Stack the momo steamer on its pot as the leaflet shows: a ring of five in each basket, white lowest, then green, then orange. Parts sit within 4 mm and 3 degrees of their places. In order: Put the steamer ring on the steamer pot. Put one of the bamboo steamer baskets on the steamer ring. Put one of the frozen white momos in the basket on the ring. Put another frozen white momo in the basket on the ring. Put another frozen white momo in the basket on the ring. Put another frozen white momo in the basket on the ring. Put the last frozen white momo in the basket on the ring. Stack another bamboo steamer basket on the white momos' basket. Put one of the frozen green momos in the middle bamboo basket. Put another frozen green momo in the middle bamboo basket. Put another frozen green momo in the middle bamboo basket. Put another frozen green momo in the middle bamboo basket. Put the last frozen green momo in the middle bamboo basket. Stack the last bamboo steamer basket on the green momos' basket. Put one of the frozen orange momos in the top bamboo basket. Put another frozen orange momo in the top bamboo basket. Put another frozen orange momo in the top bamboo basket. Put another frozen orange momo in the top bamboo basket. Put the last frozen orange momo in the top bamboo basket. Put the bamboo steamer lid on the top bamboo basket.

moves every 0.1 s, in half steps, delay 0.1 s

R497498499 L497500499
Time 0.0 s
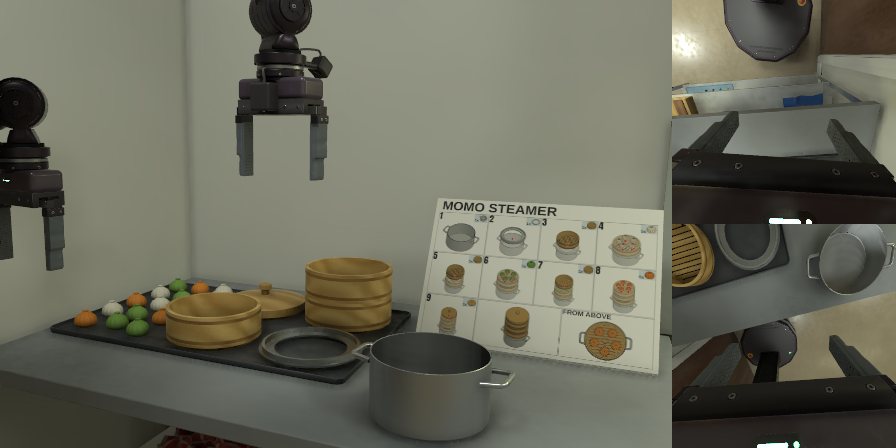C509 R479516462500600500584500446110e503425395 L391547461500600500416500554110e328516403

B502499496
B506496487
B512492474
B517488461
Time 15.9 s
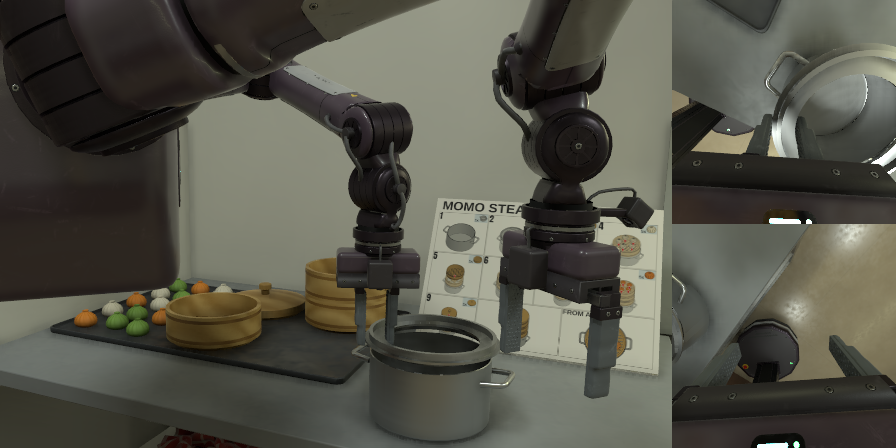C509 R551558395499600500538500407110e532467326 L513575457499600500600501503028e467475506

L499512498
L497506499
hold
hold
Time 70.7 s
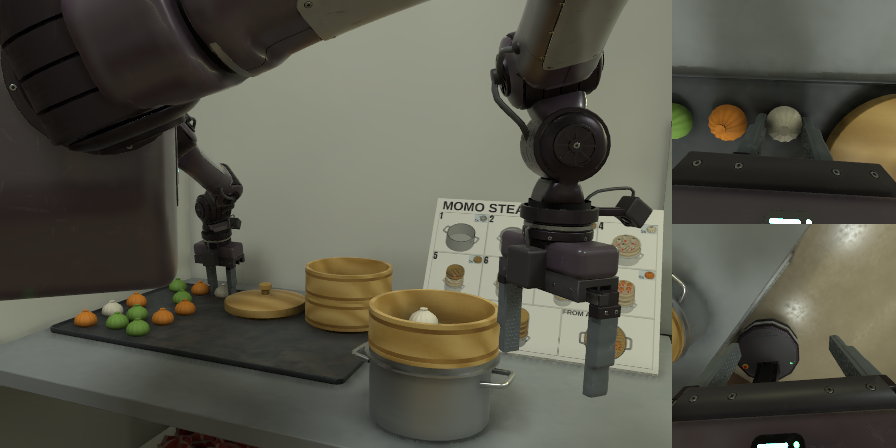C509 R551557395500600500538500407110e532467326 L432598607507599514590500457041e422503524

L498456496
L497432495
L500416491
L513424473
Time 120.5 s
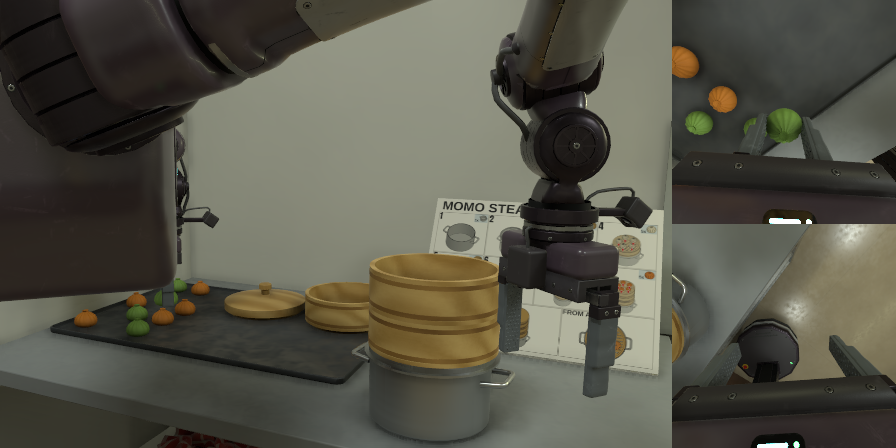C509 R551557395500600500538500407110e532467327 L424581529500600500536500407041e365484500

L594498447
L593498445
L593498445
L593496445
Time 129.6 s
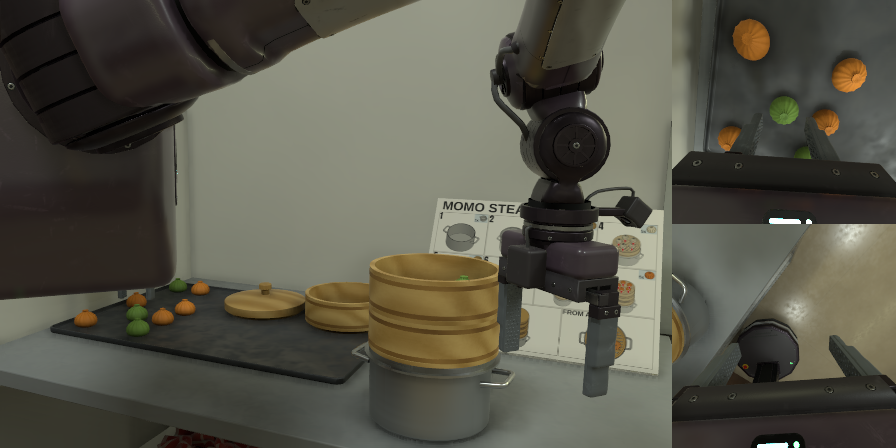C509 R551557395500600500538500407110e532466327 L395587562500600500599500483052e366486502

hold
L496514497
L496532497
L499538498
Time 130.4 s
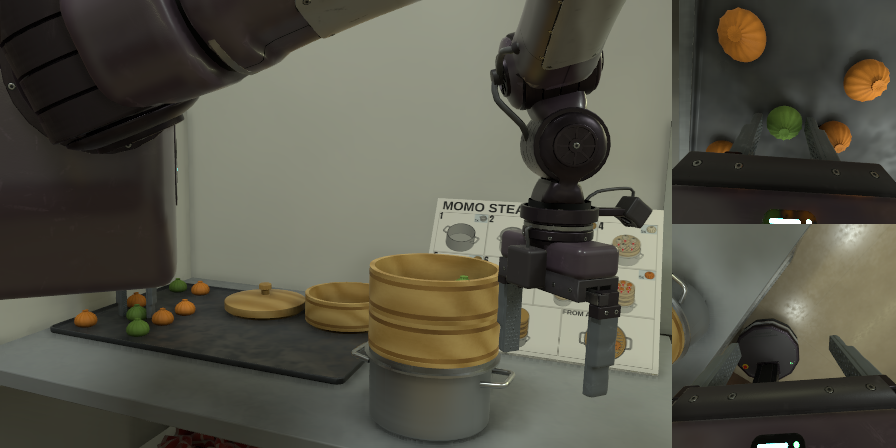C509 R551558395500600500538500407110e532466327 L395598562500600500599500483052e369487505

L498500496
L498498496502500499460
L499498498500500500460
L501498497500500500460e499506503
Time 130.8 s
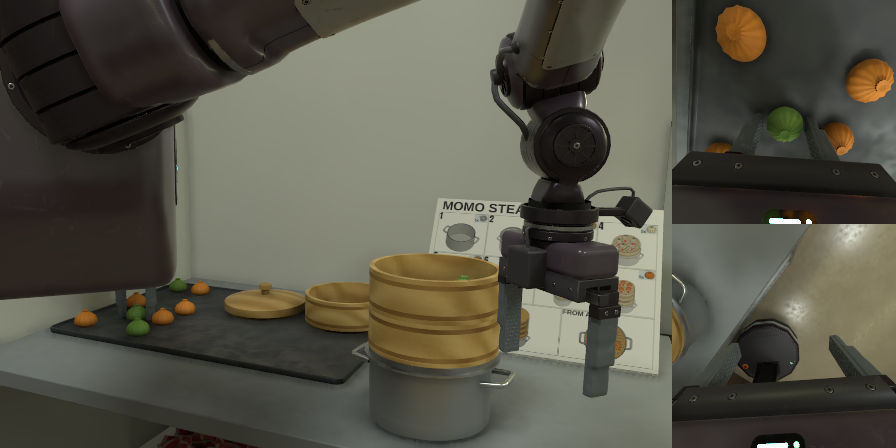C509 R551557395500600500538500407110e532466327 L395598562500600500599500483052e369487505

Le499510498
L499498498500500500460
L499498498500500500490
L499494498500500500490
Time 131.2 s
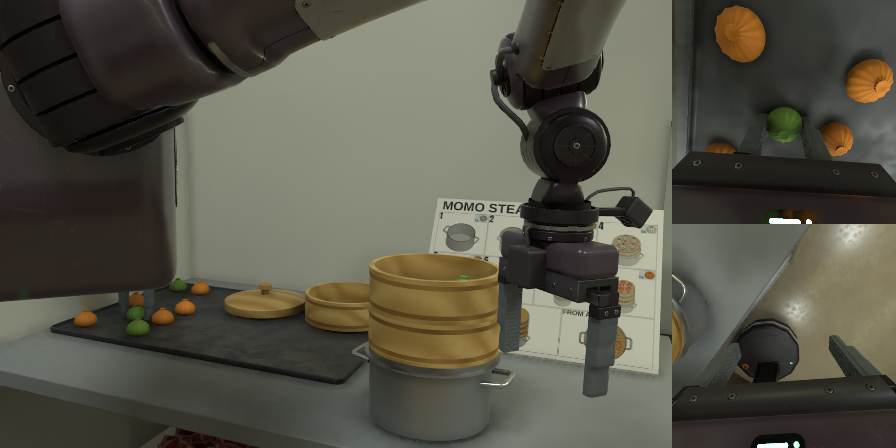C509 R551557395500600500538500407110e532467327 L395598562500600500599500483040e369489505

L499476498500500500490
L500454496
L503438492
L510432488
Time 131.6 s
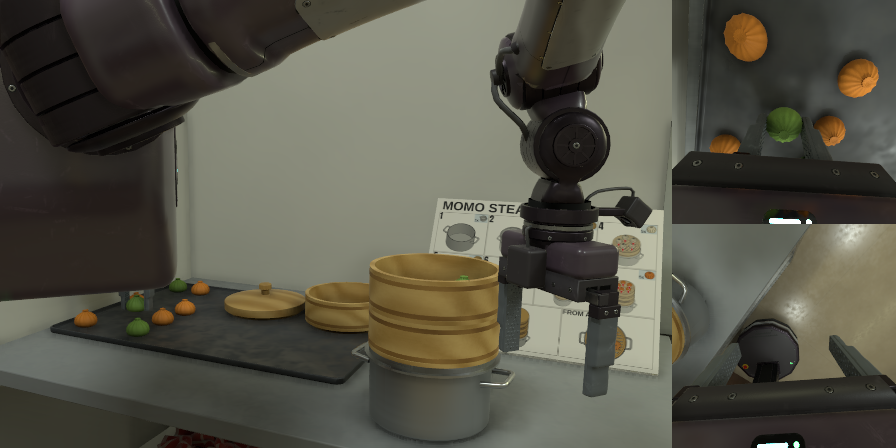C509 R551557395500600500538500407110e532467327 L395590561500600500599500483040e366486502

L535444471500498500500
L558464452500496500500e494488492
L574484439500494500500e499488498
L582494436500490500500
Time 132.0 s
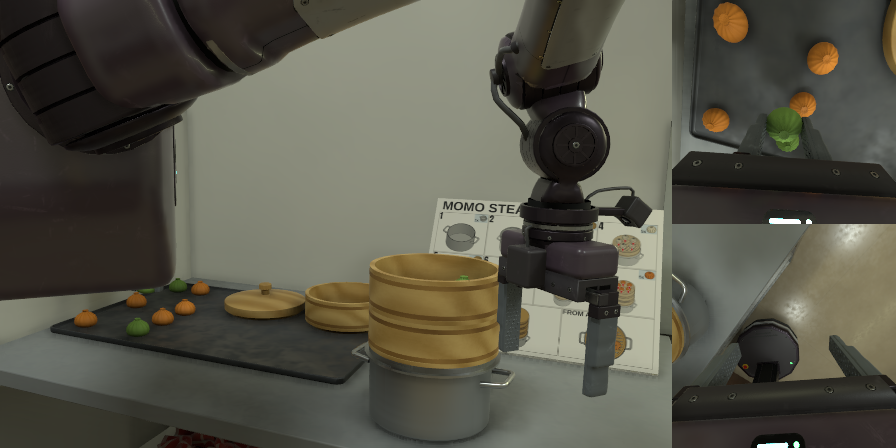C509 R551558395500600500538500407110e532467327 L407581552500600500599500486040e364483499

L585498434499486498500e514494515
L584498432499484498500
L582498433500484500500
L584498432500484500500
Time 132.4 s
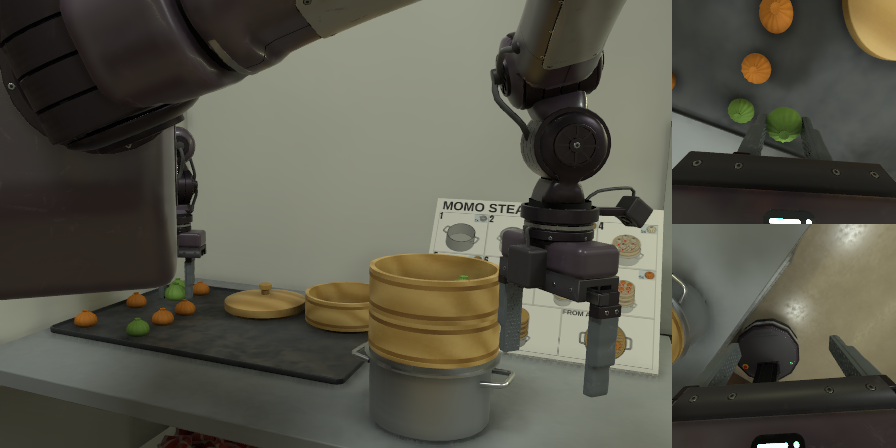C509 R551558395500600500538500407110e532466327 L426581538500600500600500498040e367483503

L584498432499486498500
L582498433499486498500
L582498433500484500500
L584498432500484500500
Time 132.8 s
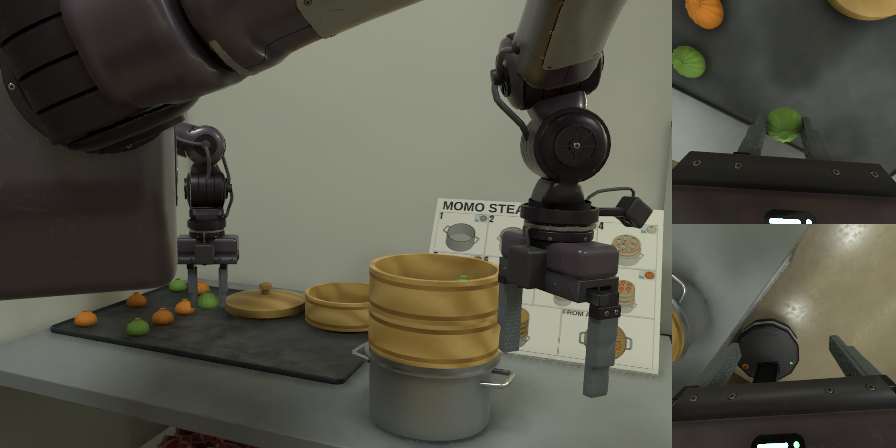C509 R551558395500600500538500407110e532466327 L445581523500600500600500509040e377486511

L582498433500484500500
L582494433498484501500
L581486434500484500500
L582476436499484498500
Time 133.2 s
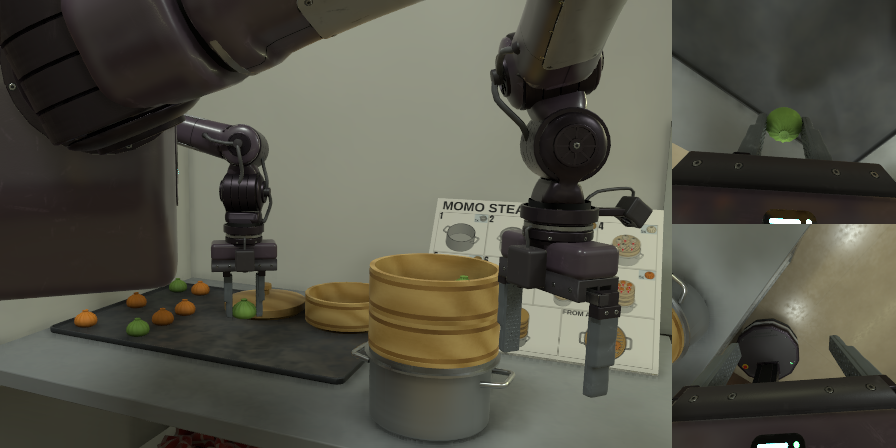C509 R551558395500600500538500407110e532466327 L463580509500600500598500521040e395490520

L578462437499484498500
Re500500504 L573452440500484500500e596496520
Re500498504 L559450449500486500500e588472513
L548448462500488500500e568458505
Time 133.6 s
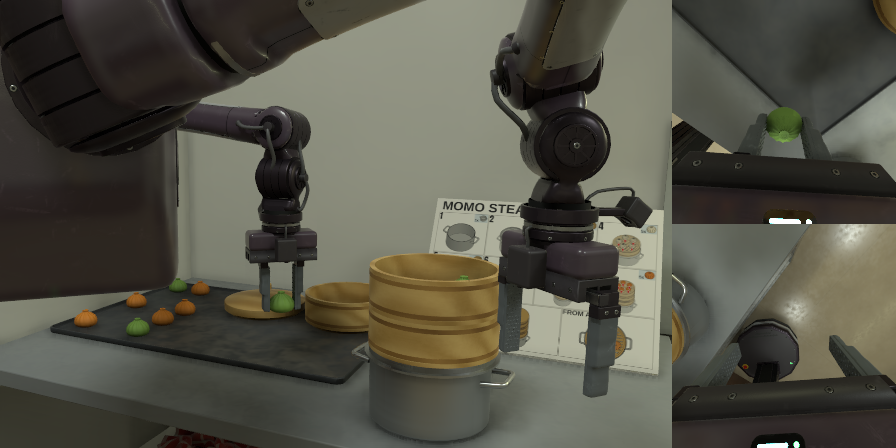C509 R551558395499600500538500407110e531466327 L480571496500600500595500533040e414489525

L540446464500488500500e563450499
L545434461500486500500e569442494
Re504506503 L552424457500484500500e571434486
L557422453498484501500e573422476
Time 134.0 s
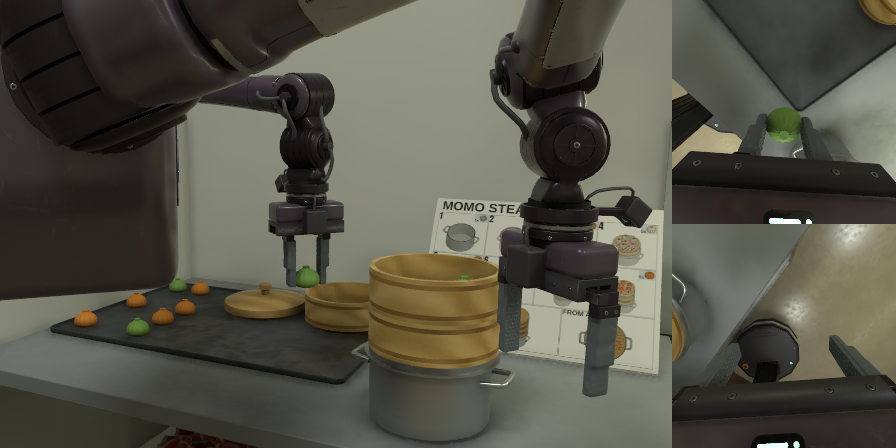C509 R551557395500600500538500407110e532466327 L490557488500600500590500543040e428476523

L559424449498486501500e570414466
L565432446500484500500e573410454
L570444444500484500500e574414442
L574456439499484498500e573426433
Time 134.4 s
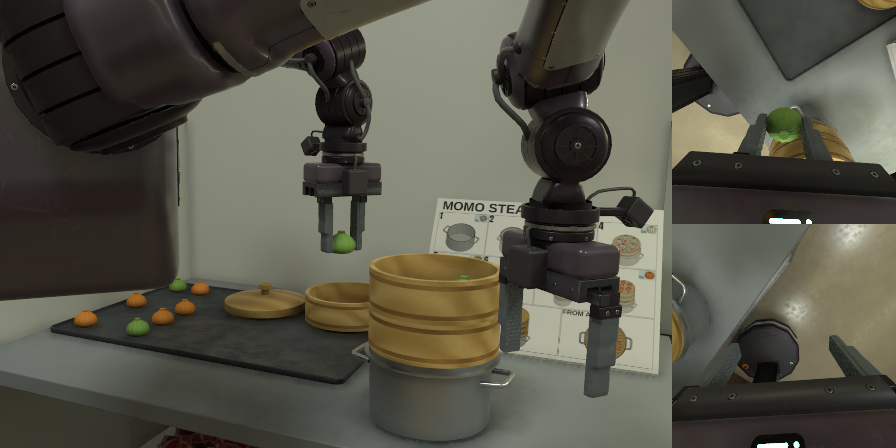C509 R551558395500600500538500407110e532467327 L505542476499600500585501553040e443456513

L578468437499484498500e577452436
L580480436499486498500e583480439
L582492436499486498500e585496438
L582496436500486500500
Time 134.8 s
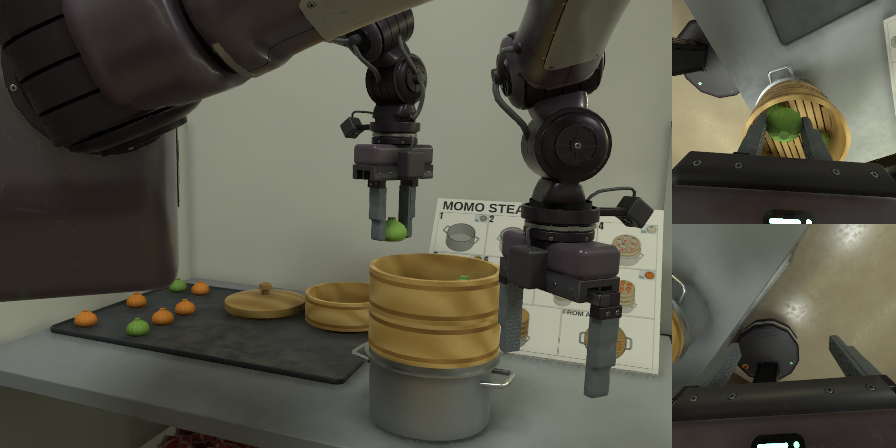C509 R551558395500600500538500407110e532467327 L526537461499600500577501564040e460449499

L578500437500490500500
L571510441499494498500
L558524452
L533546472
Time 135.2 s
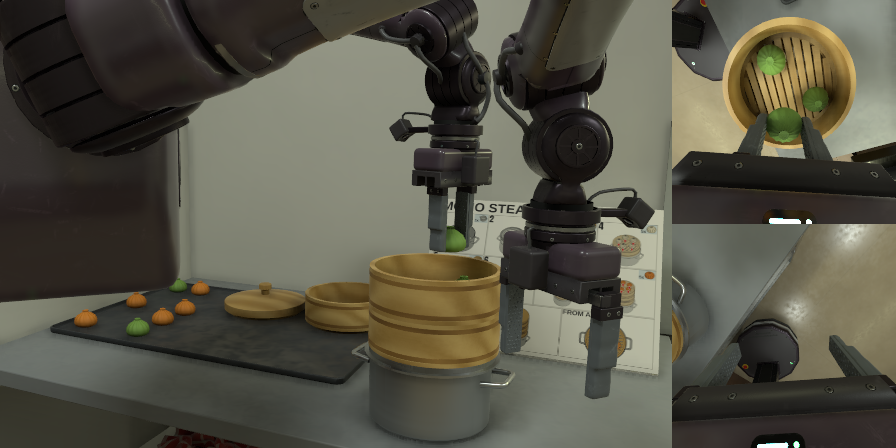C509 R551558394500600500538500407110e532467326 L540540449499600500574501567040e475453485

L512562492
L501560502e519530497
L496546505e512518496
L494522501e508512498
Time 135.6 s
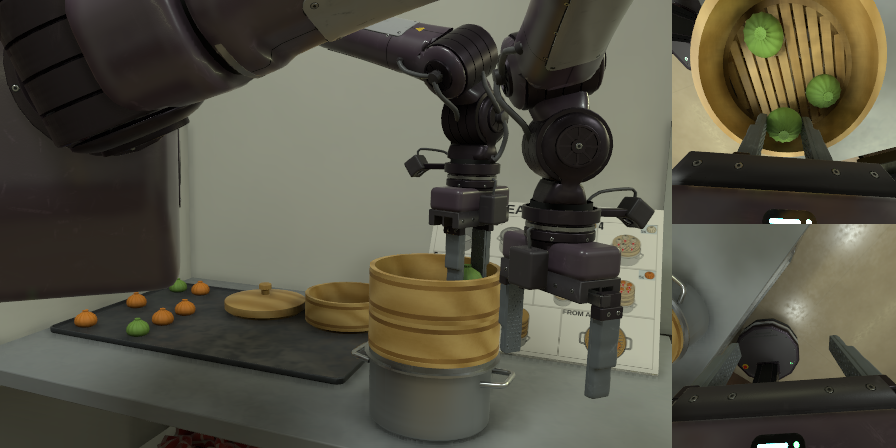C509 R551558395500600500538500407110e532467326 L542553448500600499574501567040e479458484

L496504500
hold
hold
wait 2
L495500503
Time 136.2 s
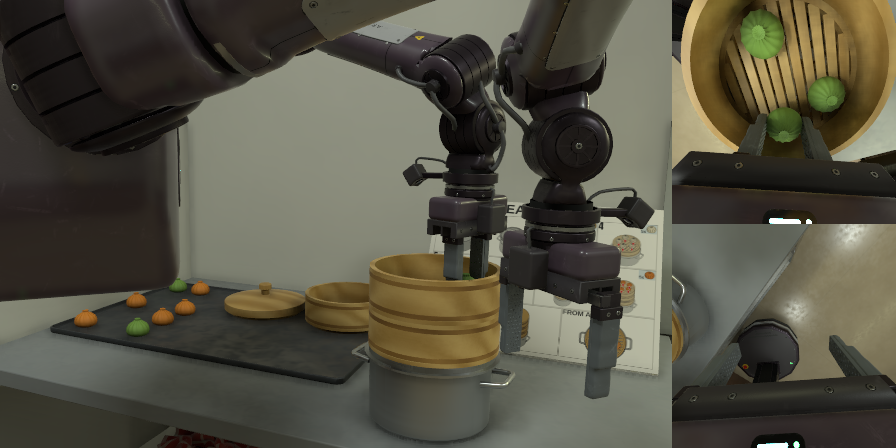C509 R551558395499600500538500407110e532467326 L541553448500600500574500567040e479459484

L495498503502498499500
L495498503
L496498502500500500500
hold
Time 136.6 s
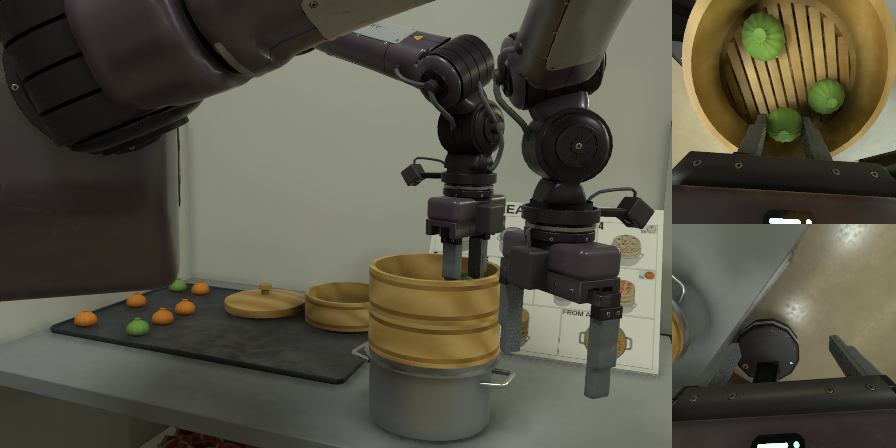C509 R551558395499600500538500407110e532467326 L541553448500600500574500568040e479459484

hold
L497508499
L499518498
L500518500
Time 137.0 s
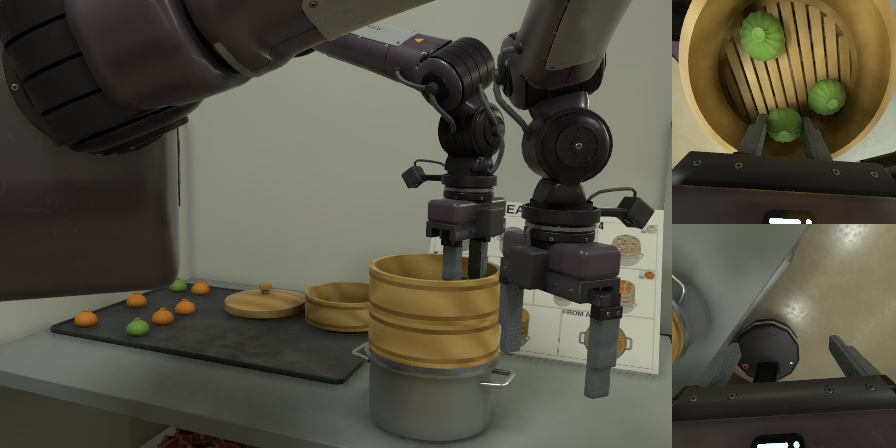C509 R551558395500600500538500407110e532467326 L541556448500600500574500568040e480460484

L498512501
L496508502
L496506500500500500510
L497502499500500500509
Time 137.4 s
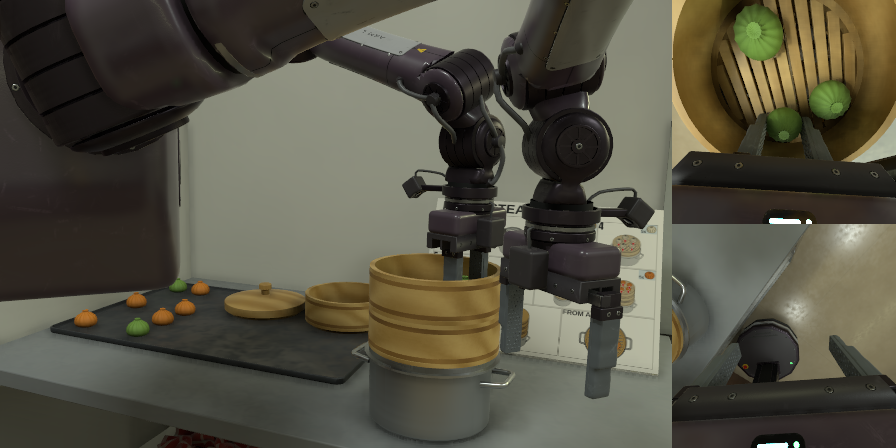C509 R551558395500600500538500407110e532467326 L541558448500600500574500568040e481461484

hold
hold
hold
hold
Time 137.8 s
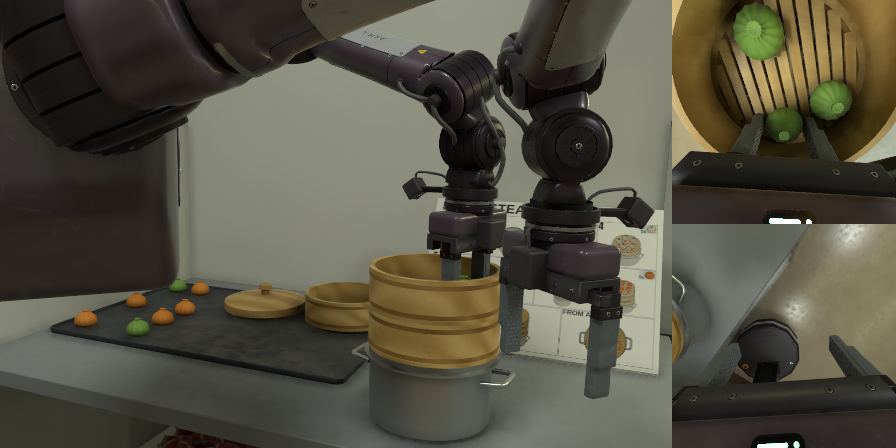C509 R551558395499600500538501407110e532467326 L542558448500600500574500568049e481462484

L496494502
L496474502
L496452500
L496434500
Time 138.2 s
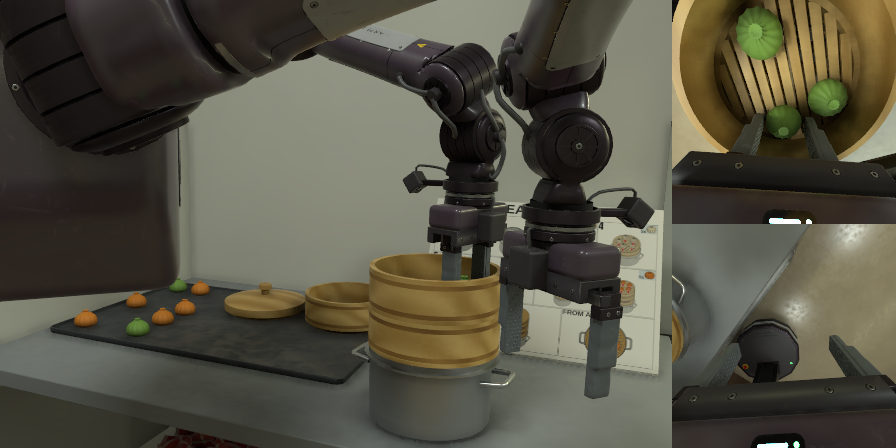C509 R551558395499600500538500407110e532467326 L541553448500600500574500568049e480459484

L494426505
L479438524e473466509
L461462547e463474528
L447482568501502502500
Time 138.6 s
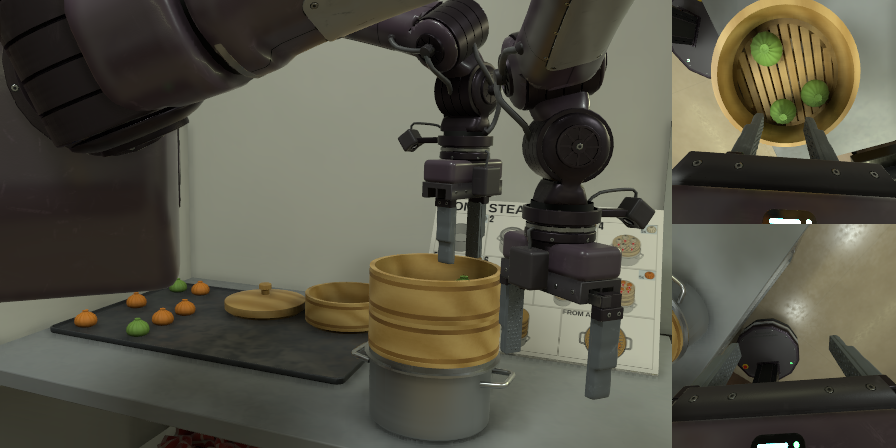C509 R551558394499600500538501407110e532467326 L536540455500600500574500568049e473452488

L436492580501504502500
L431498585504504503500
L431502585505504504500e443496547
L434508581505504504500e443498543
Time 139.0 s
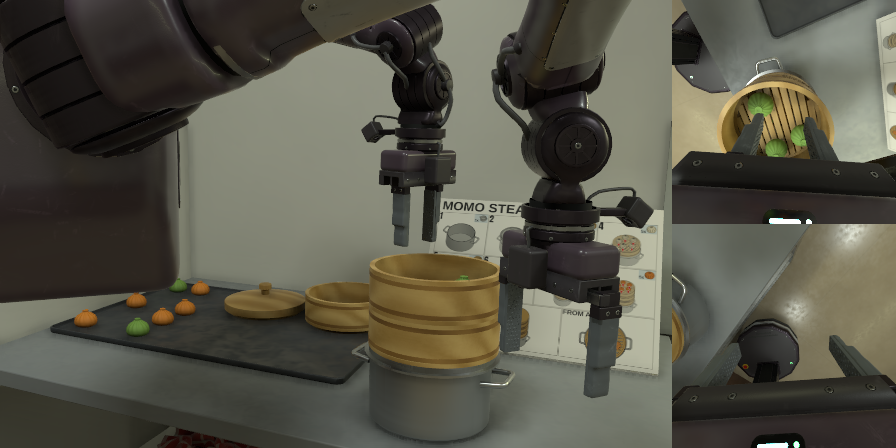C509 R551557395499600500538500407110e532467326 L523540472498600502576500565049e459450501

L433518579505504504500e445508542
L434532577505506504500e450516539
L437542575505506504500e456522536
L441554569505504504500e463528533
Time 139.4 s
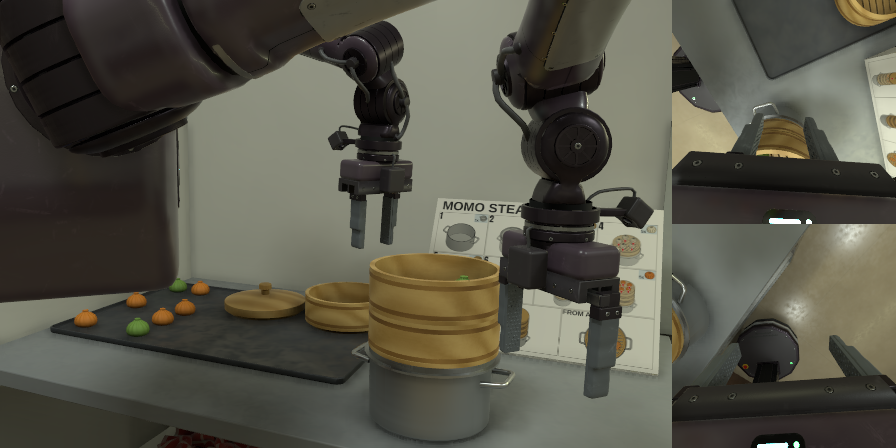C509 R551557395500600500538500407110e532467326 L509546489495600505578500562049e446453510

L444564562504504503500e470532529
L448572556505506502500e474532524
L451574552506506504500e478544527
L451574552505504504500e477560530
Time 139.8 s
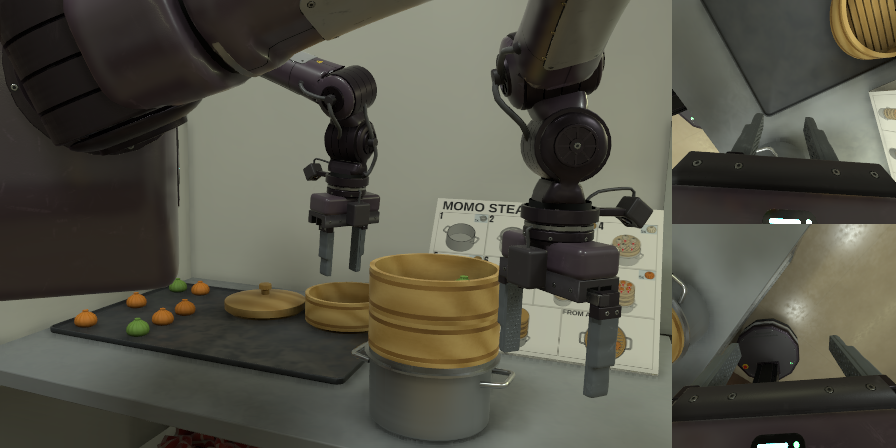C509 R551557395500600500538500407110e532467326 L497564504493599509581500559049e439462517

L449574553504504503500e469562527
L446570557505506502500e461562525
L444562562505506502500e453564522
L440550567505504502500e447558516
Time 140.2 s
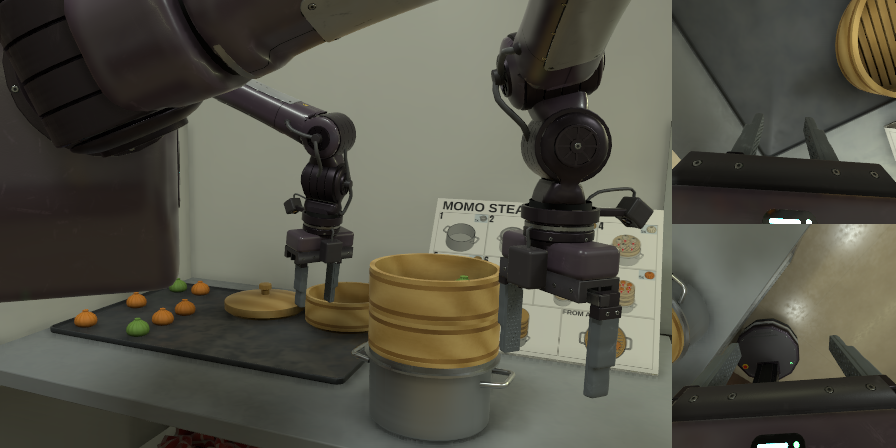C509 R551557395500600500538500407110e532467326 L485580518491599512583501555049e429476523

L436540571506504504500e440550511
L434526577506504504500
L433516579505504502500
L433506579505506502500
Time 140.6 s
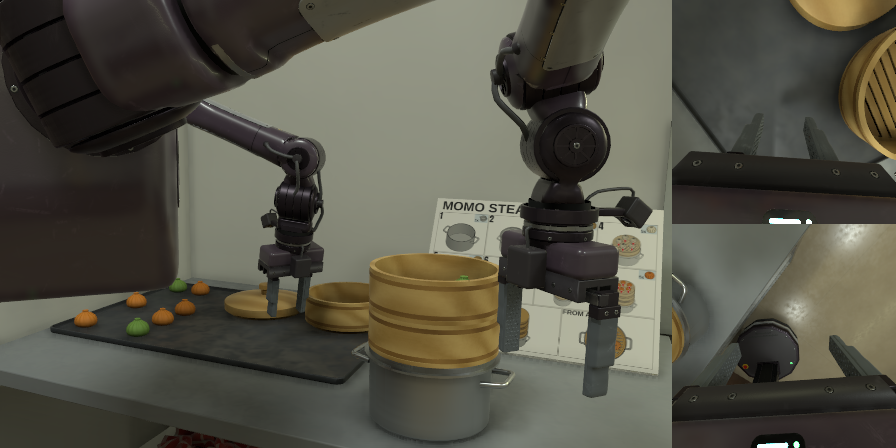C509 R551557395500600500538500407110e532467326 L472585533490598516585500553049e413485524

L430500579505506502500
L430496579506504504500
L431496580506504504500
L434496581505506502500
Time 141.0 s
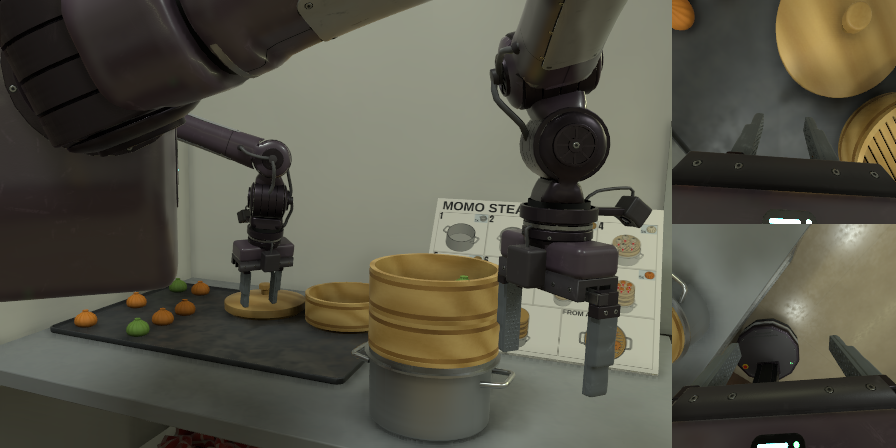C509 R551557395500600500538500407110e532467326 L457585552488597520587500550049e399490522

L433498579505506502500
L432498578506504504500
L433496579506504504500
L433496579506506504500
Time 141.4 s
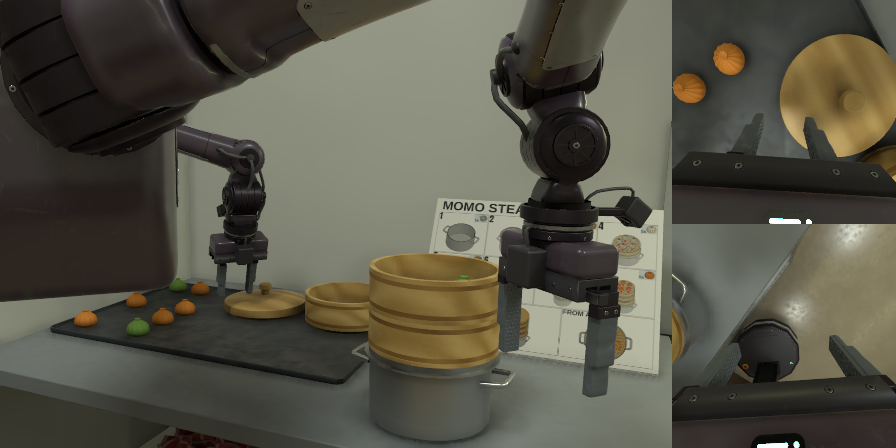C509 R551557395500600500538500407110e532467326 L442585570487596524589500546049e391493519

L431498580505506502500
L431498580505504502500
L433496579506504504500
L435496579508506503500
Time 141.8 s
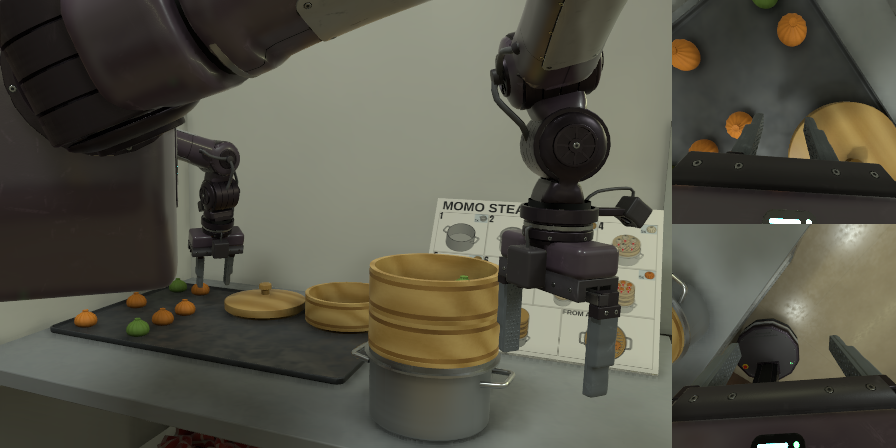C509 R551557395500600500538500407110e532467326 L427585589486595527590501543049e390493518

L433496579507506501500
L433496579505504502500
L433496579505504502500
L435498579
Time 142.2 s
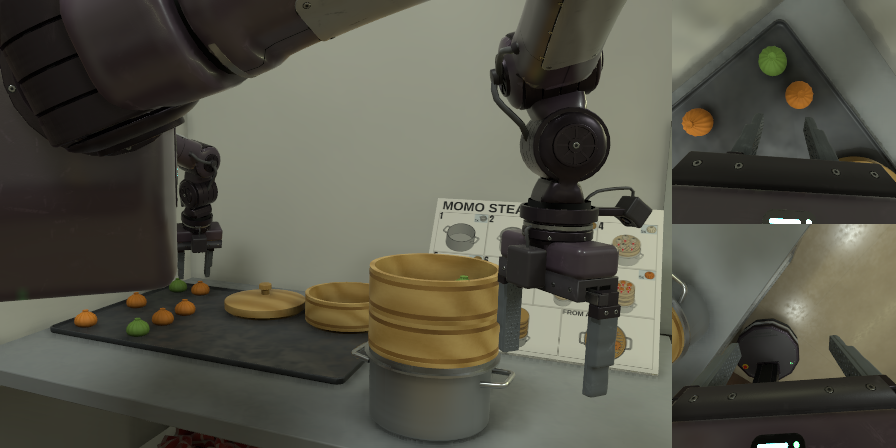C509 R551557395500600500538500407110e532467326 L412585607486594531592500539049e396491521

L438500572503502501500
L454502555e589546515
L471504535e572560504
L486506512e542544499
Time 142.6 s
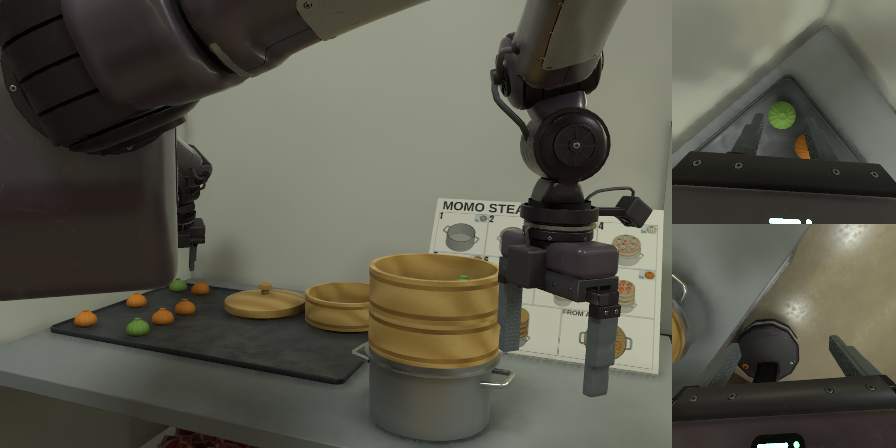C509 R551558395500600500538500407110e532467326 L401586621486594532592500538049e413499524

L498500501e517518498
L500498496503500501500e506508499
L499496494
hold
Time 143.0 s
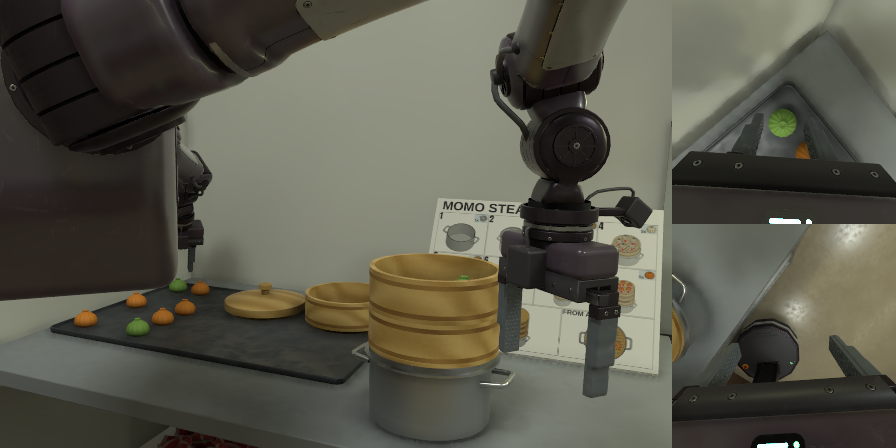C509 R551558395500600500538500407110e532467326 L401587622486593533592500538049e415501524

hold
hold
L499498494
L498504492500508500500
L499512489500522500500
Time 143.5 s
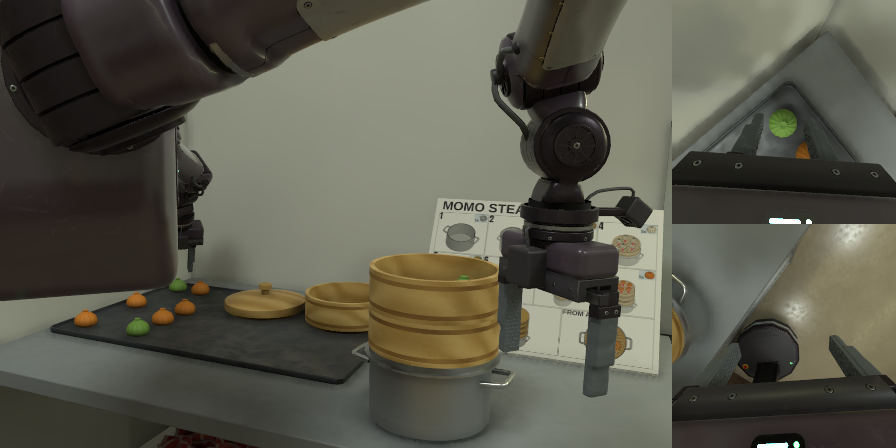C509 R551558395500600500538500407110e532467326 L401588621487593534594501534049e414501524

L502522490500524500500
L501534493502514499500
L502538495
L503532496
